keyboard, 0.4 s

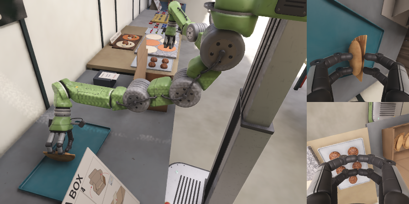R 138 503 1349, -4 99 -13, -34 -14 -93, 0, tips 19 -7 130, 18 6 131, -18 6 130, -18 -7 130. L -323 645 519, -1 81 -59, 0 -59 -81, 23, tips 19 20 129, 18 -18 129, -18 -19 128, -18 20 129. Base. Camera 697, 4 58 81, 100 -7 0

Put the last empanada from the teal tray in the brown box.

L> r2 i4 z11 thumb 0 6 2 index 0 -7 2 middle 0 -9 3 ring 0 8 3
